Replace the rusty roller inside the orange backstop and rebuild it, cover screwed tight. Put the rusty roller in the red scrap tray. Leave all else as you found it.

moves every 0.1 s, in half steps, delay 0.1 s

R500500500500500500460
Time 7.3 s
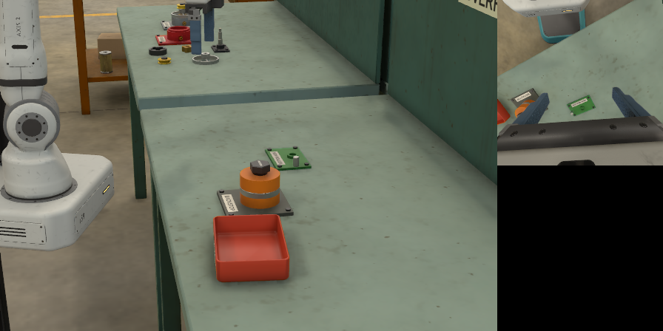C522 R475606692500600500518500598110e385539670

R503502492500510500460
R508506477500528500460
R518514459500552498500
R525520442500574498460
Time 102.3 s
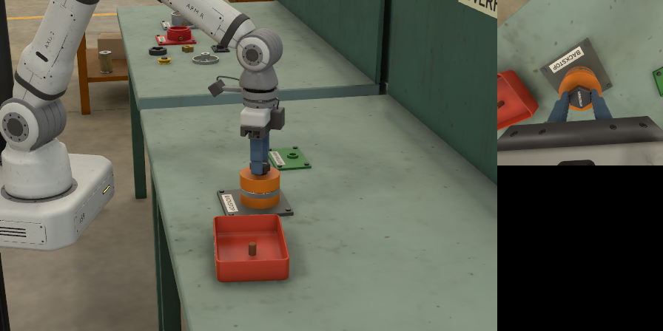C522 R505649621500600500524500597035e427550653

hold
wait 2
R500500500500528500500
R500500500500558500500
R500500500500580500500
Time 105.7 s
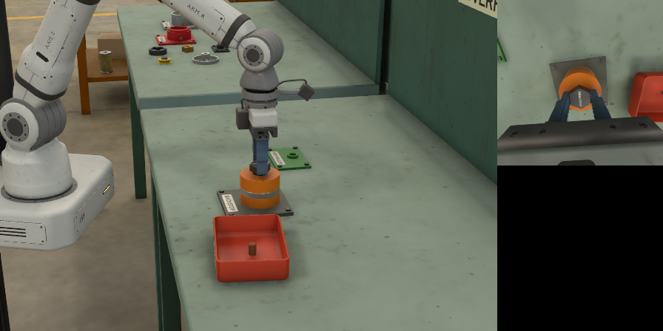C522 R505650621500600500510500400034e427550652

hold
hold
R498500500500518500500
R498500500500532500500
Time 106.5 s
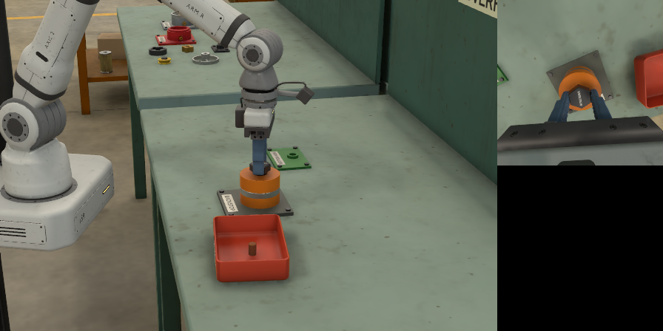C522 R505650621500600500486500401036e427550652

hold
R500500500500510500520
hold
hold
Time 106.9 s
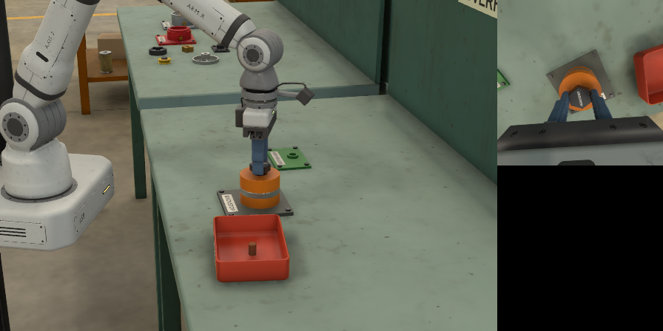C522 R505650621500600500482500402037e427550652

hold
hold
hold
R500498500
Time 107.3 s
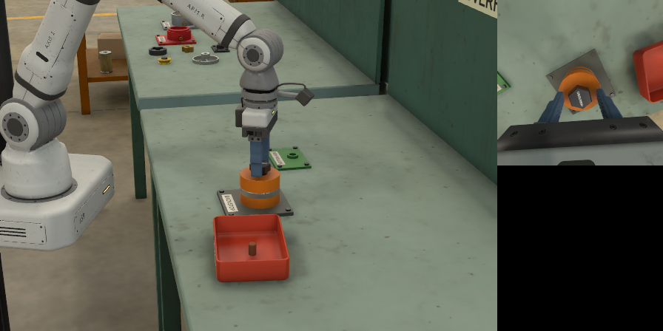C522 R505650621500600500479500402056e427550652

R500486500
R498468500
R498440500
R500420500
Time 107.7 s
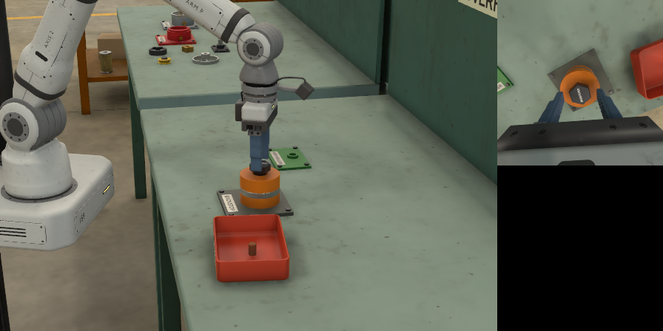C522 R505645621500600500478500402056e426550653

R500420502
R500432502
R500452500
R500472500
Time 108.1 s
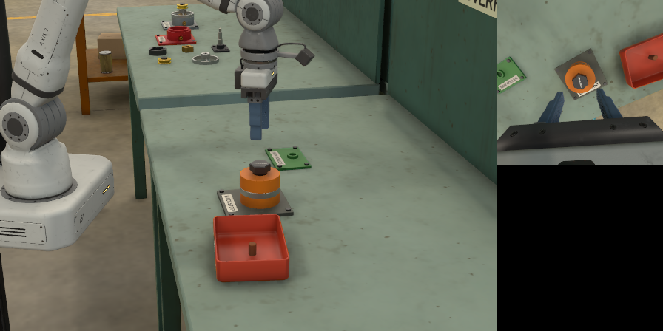C522 R505630621500600500478500402056e422547655

R498488500
hold
hold
hold
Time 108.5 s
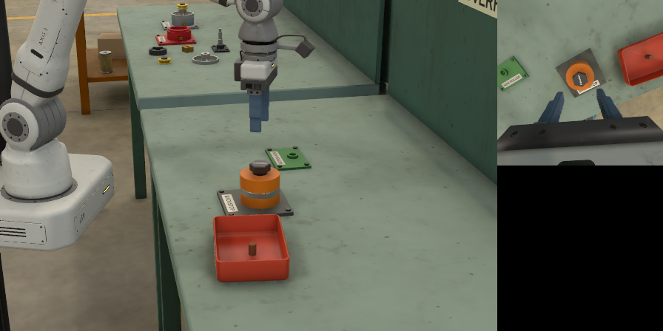C522 R505627621500600500478500402056e421547655

hold
hold
hold
hold
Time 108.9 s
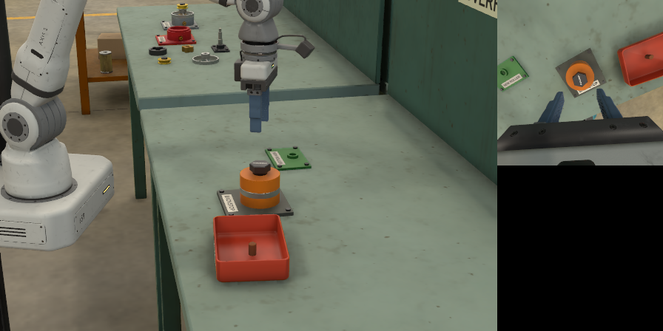C522 R505627621500600500478500402056e421547655

hold
hold
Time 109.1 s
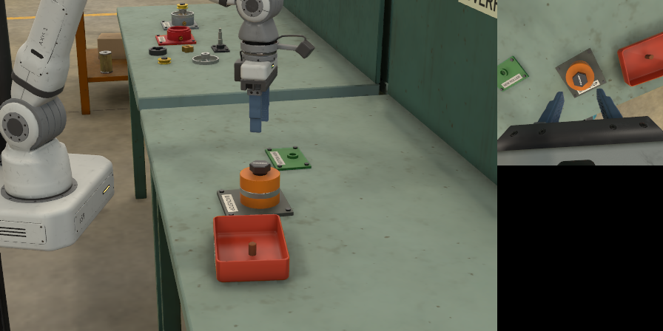C522 R505627621500600500478500402056e421547655

hold
hold
R500498500
hold
hold
R500500500
done
